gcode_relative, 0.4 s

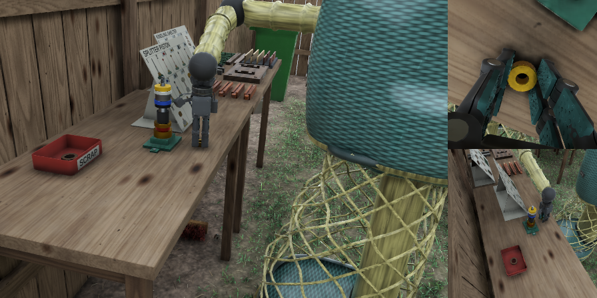R 480 164 822, 0 0 -100, 43 -90 0, 29. Base. Camera -53 1209 1304, 36 -84 -40, -91 -42 6

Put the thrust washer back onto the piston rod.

G91 G1 X0.0 Y-0.2 Z-1.1 A0.0 B0.0 C0.0 S49.9
